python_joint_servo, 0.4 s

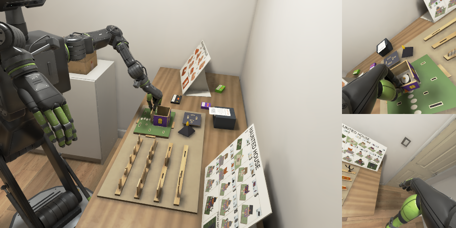R joints 101 45 -64 95 -108 97 -136, 534 -227 428, 0 0 -100, 100 0 0, 96, tips 15 -12 123, 21 106 124, 4 106 125, -13 107 122, -28 104 102. L joints 93 105 -120 128 36 -56 76, 319 466 94, -3 -2 -100, -84 -54 4, 0, tips 14 -37 125, 17 -51 125, 6 -44 68, -10 -41 61, -22 -40 55. Torso joints 455. Base. Camera 1039 -524 806, -45 73 -52, 83 56 7
right.servo_j([1.759, 0.792, -1.125, 1.656, -1.878, 1.700, -2.370])
right.gripper.move(0.096)
right.move_thumb(0.015, -0.012, 0.123)
right.move_index(0.021, 0.106, 0.124)
right.move_middle(0.004, 0.106, 0.125)
right.move_ring(-0.013, 0.107, 0.122)
right.move_little(-0.028, 0.104, 0.102)
left.servo_j([1.630, 1.839, -2.090, 2.239, 0.628, -0.977, 1.323])
left.gripper.move(0.000)
left.move_thumb(0.014, -0.037, 0.125)
left.move_index(0.017, -0.051, 0.125)
left.move_middle(0.006, -0.044, 0.068)
left.move_ring(-0.010, -0.041, 0.061)
left.move_little(-0.022, -0.040, 0.055)
torso.move(0.455)
base.move(0.000, 0.000, 0.000)

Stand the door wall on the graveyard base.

left.servo_j([1.677, 1.887, -2.116, 2.199, 0.693, -0.872, 1.276])
left.gripper.move(0.001)
left.move_thumb(0.016, -0.046, 0.122)
left.move_index(0.017, -0.048, 0.124)
left.move_middle(0.006, -0.044, 0.069)
